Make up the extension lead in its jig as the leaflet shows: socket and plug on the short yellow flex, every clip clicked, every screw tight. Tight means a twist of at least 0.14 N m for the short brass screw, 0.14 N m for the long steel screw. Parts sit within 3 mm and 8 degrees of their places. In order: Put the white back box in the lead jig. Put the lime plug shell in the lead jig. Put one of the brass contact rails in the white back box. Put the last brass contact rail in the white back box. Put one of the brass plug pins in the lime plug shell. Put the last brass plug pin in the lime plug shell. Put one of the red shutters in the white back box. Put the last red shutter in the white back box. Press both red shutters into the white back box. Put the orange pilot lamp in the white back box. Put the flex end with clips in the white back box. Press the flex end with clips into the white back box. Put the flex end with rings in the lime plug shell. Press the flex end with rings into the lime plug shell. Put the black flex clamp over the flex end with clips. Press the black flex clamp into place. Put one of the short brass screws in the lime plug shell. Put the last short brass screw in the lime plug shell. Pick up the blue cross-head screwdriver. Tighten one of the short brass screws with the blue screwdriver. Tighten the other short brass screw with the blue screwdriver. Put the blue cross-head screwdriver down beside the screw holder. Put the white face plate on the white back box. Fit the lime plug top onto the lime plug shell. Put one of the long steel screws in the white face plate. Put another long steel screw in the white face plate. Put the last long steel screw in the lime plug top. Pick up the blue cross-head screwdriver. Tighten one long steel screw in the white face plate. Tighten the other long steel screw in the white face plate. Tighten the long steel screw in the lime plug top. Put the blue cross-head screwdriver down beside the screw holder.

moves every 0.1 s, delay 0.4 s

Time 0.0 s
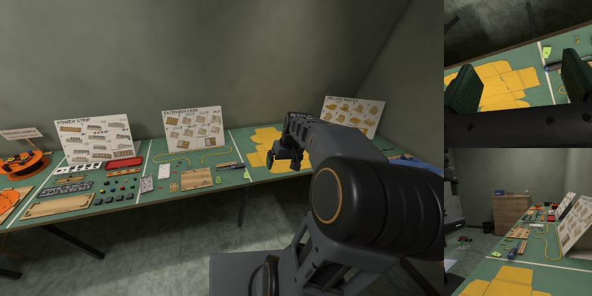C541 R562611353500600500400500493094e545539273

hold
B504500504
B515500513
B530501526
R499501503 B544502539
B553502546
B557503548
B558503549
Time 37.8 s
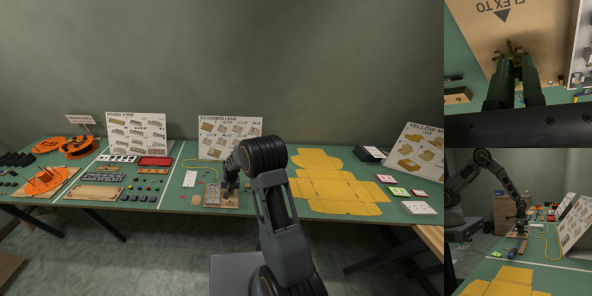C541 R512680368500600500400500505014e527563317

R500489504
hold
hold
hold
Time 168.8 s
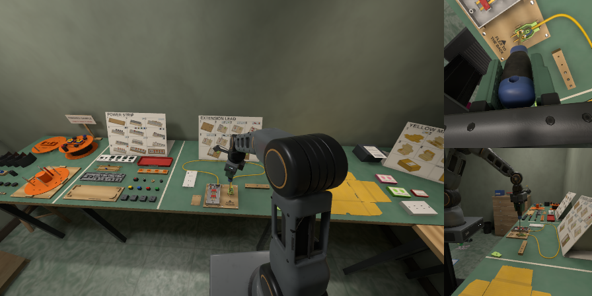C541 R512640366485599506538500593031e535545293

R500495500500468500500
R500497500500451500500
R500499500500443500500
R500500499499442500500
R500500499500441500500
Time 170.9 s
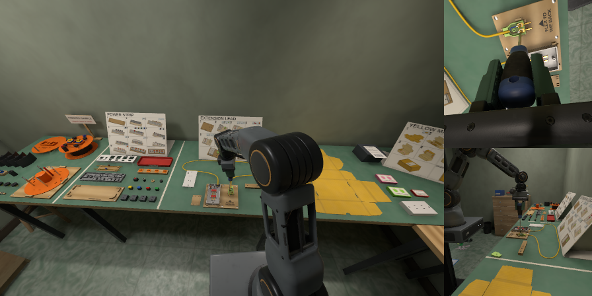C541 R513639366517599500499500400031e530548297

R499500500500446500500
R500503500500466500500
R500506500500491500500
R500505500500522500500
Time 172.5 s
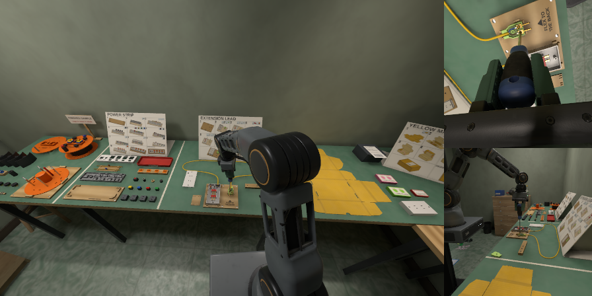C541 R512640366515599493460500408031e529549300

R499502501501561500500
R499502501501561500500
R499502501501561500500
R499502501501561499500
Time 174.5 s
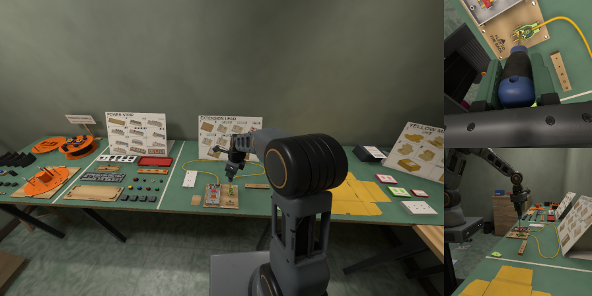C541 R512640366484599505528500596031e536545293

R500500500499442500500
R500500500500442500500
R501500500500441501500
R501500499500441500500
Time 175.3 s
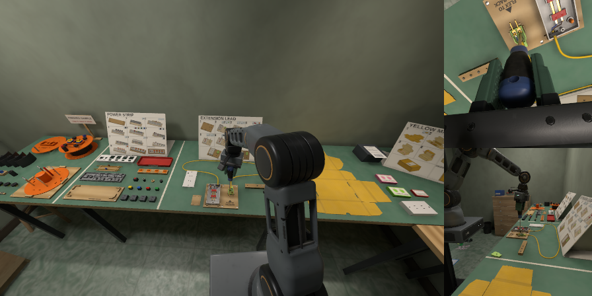C541 R512639366499599484400500508031e532550301

R500500500500442500500
R500499500500442500500
R501499500499442500500
R500500501499442500500
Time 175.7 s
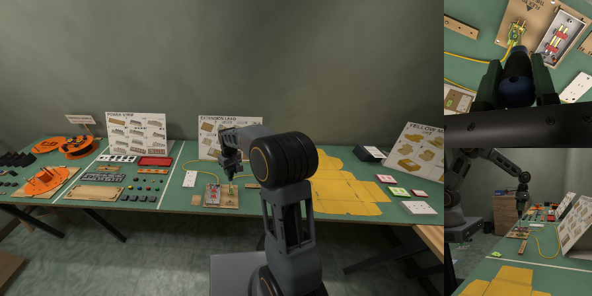C541 R512639366511599488423500437031e530550301

R500500501500441501500
R500500501500441501500
R500500500500442500500
R499500500500442500500
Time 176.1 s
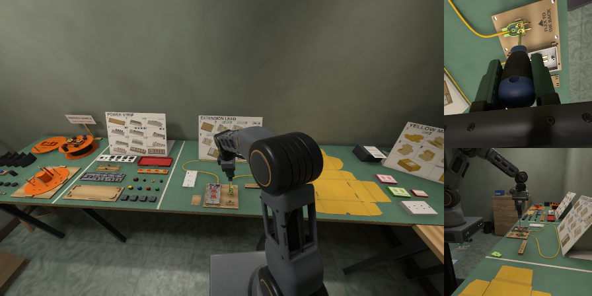C541 R513639366517599500499500400031e530548297

R499500500500445500500
R500503500500465500500
R501506500500491500500
R501505500500523500500
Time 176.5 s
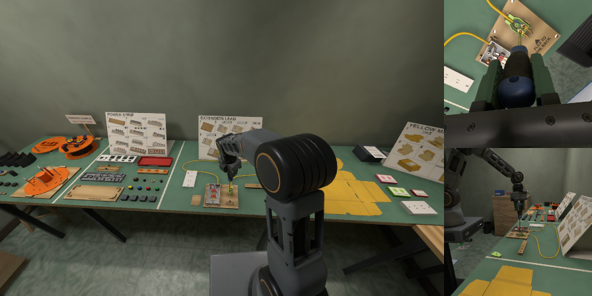C541 R512639366509599514582500443031e532545291

R501503500500547500500
R500502500499558500500
R500502500500561500500
R500502499500561500500
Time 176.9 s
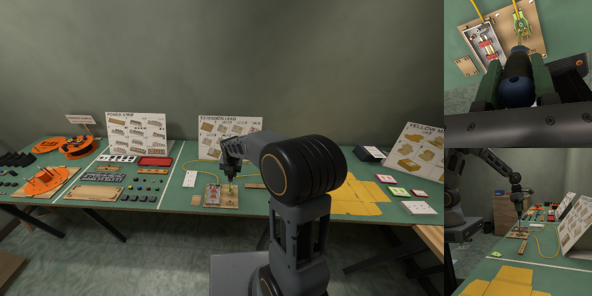C541 R512640367503599516598500480031e533544291

R500502500500561500500
R500502500501561500500
R499502499501561500500
R499502499501561500500
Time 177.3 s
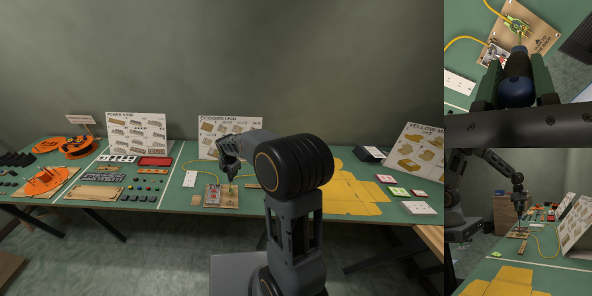C541 R512640366515599507546500411031e530547296

R499502500501561500500
R499502500501561500500
R499502501501561500500
R499502501501561500500
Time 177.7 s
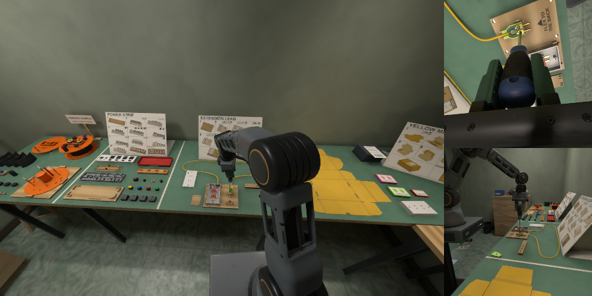C541 R512641366515599493460500408031e529549300

R499502501501561500500
R499502501501561500500
R499502501501561500500
R499502501501561499500
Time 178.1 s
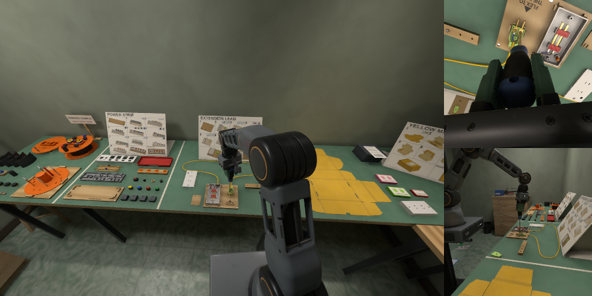C541 R512641366505599484403500474031e531550302

R499502501501561499500
R500502501500561500500
R500502501500561500500
R500502501500561499500
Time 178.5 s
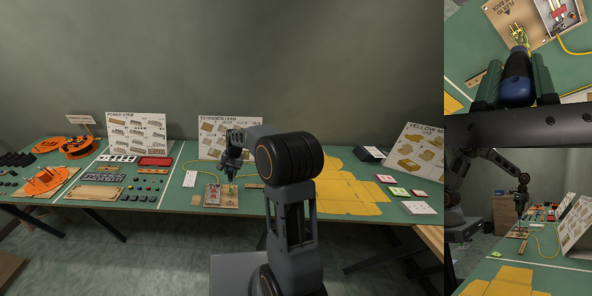C541 R512641366490599486419500559031e534549300

R500503501500557499500
R500503501500536500500
R500502500500514500500
R500502500
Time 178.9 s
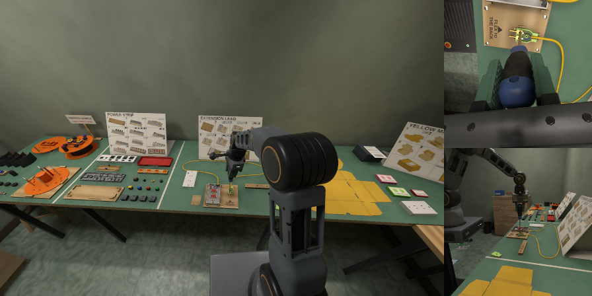C541 R512641366483599499496500600031e535546295

hold
R500502500500499500500
R500499500500494500500
R500496500500486500500
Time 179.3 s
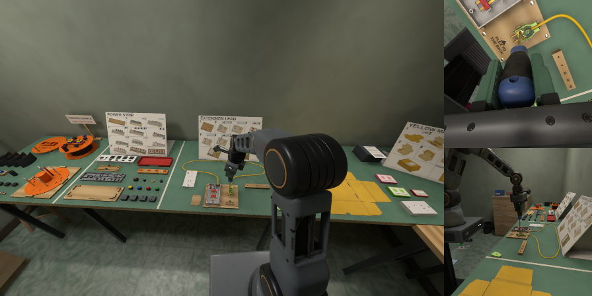C541 R512641366485599506538500593031e535545293

R500495500500469500500
R500497500500451500500
R500499500500443500500
R500500499500442500500
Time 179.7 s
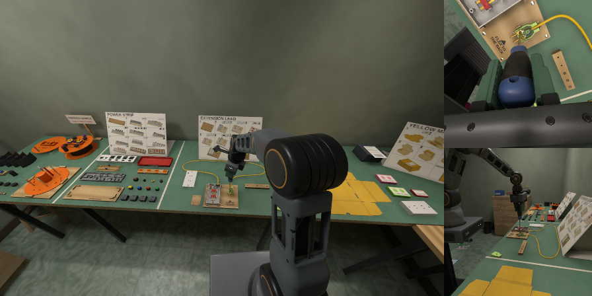C541 R512640366484599505532500595031e536545293

R500500499500441500500
R500500499500441500500
R500500499500441500500
R501499499500442500500
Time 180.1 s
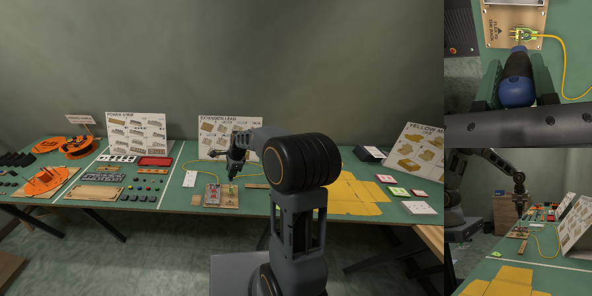C541 R512639366485599494462500592031e535547298

R502500500499442500500
R501500501499441500500
R501500500500441500500
R501499500500442501500
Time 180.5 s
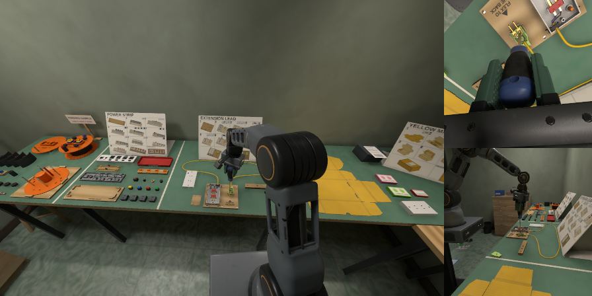C541 R512639366495599485404500530031e532549301

R501500500500442501500
R501500501500442500500
R500500501500441500500
R500500501500441500500
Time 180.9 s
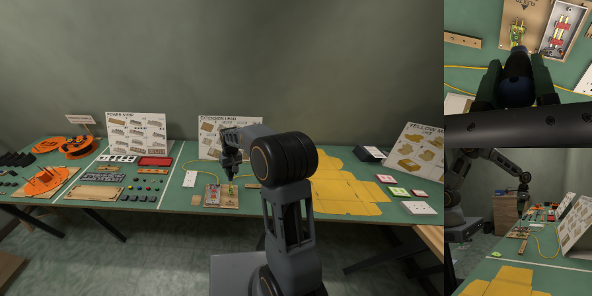C541 R512639366509599486416500446031e530550301

R500500501500442500500
R500500500500442500500
R500500500500441501500
R500499500499441501500
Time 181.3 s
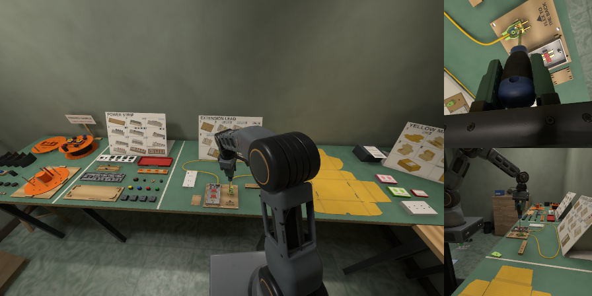C541 R513639366516599496477500403031e530548298

R500499501500442500500
R499500501500446500500
R500504500500465500500
R500506500500491500500
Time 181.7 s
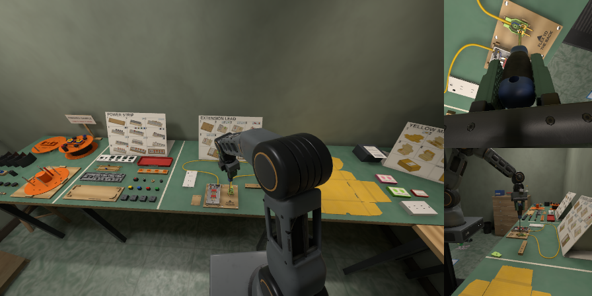C541 R512639366512599511569500427031e532545292

R500504500500523500500
R500503500500547500500
R501502500500558500500
R501502499500561500500
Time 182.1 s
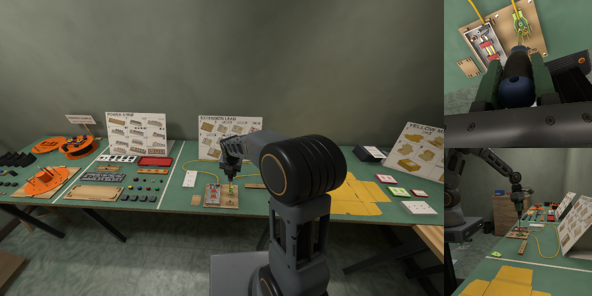C541 R512640367503599516598500481031e533544291

R500502499500561500500
R500502499500561500500
R499502500500561500500
R499502500501561500500
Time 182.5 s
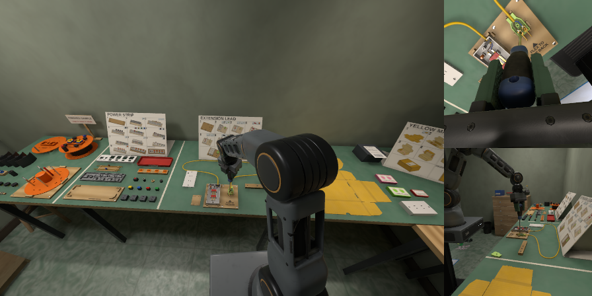C541 R513641366512599510565500424031e531546294

R499502499501561500500
R499502500501561500500
R499502500501561500500
R499502500501561500500
